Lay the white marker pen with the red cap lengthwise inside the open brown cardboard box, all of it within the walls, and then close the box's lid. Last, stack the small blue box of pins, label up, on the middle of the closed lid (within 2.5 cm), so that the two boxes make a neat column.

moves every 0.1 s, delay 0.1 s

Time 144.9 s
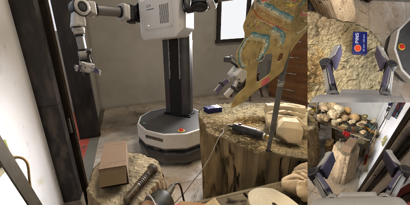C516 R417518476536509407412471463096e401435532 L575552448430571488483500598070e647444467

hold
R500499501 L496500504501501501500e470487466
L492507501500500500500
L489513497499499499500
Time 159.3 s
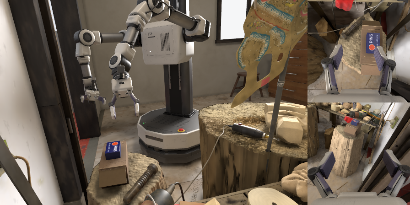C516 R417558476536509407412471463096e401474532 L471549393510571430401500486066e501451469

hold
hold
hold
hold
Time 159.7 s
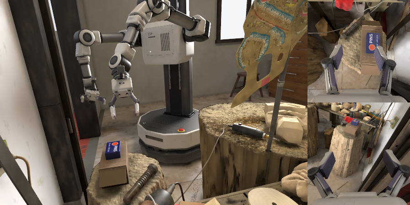C516 R417558476536509407412471463096e401474532 L471549393510571430401500486066e501451469

hold
hold
hold
hold
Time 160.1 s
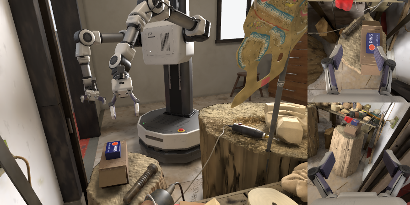C516 R417558476536509407412471463096e401474532 L471549393510571430401500486066e501451469

done
